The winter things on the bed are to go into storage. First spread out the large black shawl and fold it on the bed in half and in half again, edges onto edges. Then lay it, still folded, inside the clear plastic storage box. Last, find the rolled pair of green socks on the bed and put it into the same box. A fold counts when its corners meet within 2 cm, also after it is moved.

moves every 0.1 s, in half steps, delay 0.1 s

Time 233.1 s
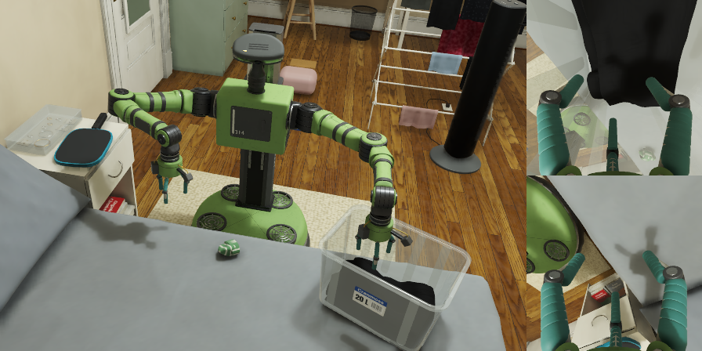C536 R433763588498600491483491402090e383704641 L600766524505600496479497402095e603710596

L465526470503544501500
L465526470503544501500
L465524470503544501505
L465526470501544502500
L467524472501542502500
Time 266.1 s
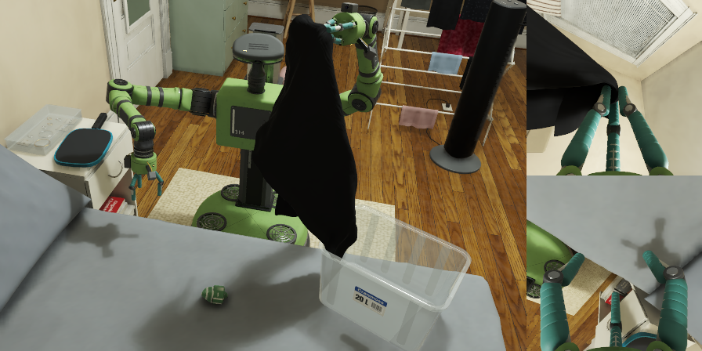C536 R411758581497599483450484415091e379700652 L542594539443483420572443460013e591667608

hold
hold
hold
hold
hold
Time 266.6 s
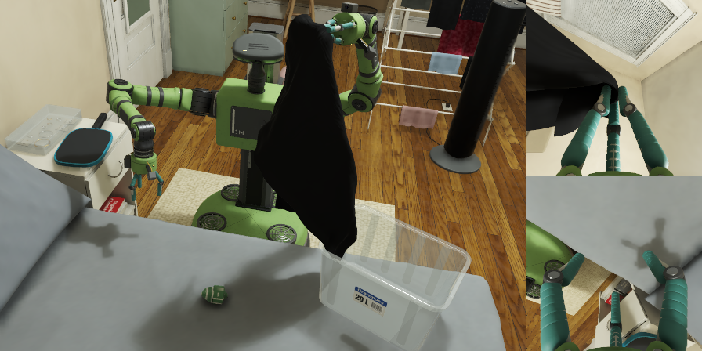C536 R411758581497599483450484415091e379700652 L542594539443483420572443460013e591667608

hold
hold
hold
hold
hold
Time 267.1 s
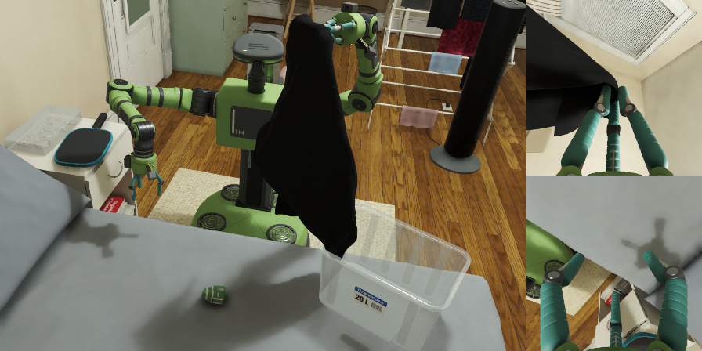C536 R411758581497599483450484415091e379700652 L541594539443483420572443460013e591667608

hold
hold
hold
hold
hold
